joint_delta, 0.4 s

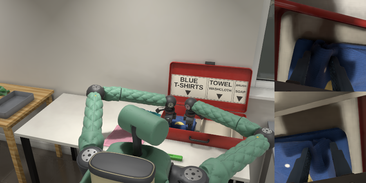R joints 91 41 -89 104 86 -88 -27, 790 -135 56, 9 1 -100, -100 0 -9, 34. L joints 105 27 -107 99 96 -76 -19, 791 8 55, 9 0 -100, 100 0 9, 34. Torso joints 459. Base. Camera -824 -317 1146, 85 29 -44, 32 -95 -3

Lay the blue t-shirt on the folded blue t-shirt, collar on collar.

R499505502511501499506516 L502503501512499498509516
